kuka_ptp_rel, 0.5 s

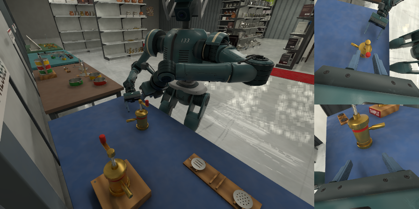R joints -5 47 -27 119 -105 35 -45, 374 -107 51, 41 78 -47, 89 -46 0, 85. L joints 89 46 -89 99 -57 65 -57, 446 76 234, -14 -65 -75, -98 21 0, 36. Torso joints 399. Base. Camera 849 497 545, -64 -57 -52, -66 75 -1

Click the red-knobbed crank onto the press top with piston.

R: PTP_REL {A1 0.01, A2 -0.01, A3 -0.02, A4 0.00, A5 -0.05, A6 0.00, A7 0.03}
L: PTP_REL {A1 -0.34, A2 2.02, A3 0.74, A4 -0.97, A5 0.88, A6 2.08, A7 -2.41}
